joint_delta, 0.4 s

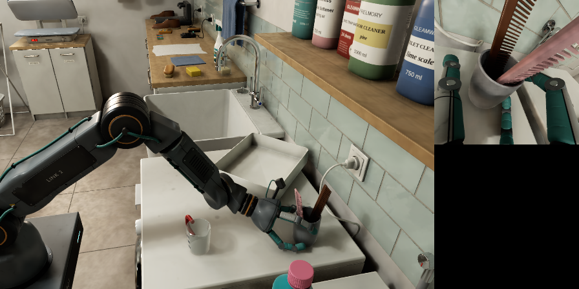R joints -1 51 94 58 -51 78, 805 -113 50, 82 -48 -31, -50 -87 0, 94, tips 0 -93 143, 31 18 147, -31 18 147. Torso joints 429. Camera 451 -663 675, 18 84 -51, 98 -21 0

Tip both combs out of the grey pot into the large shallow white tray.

R501505489500506494499t500500500i500500500m500500500
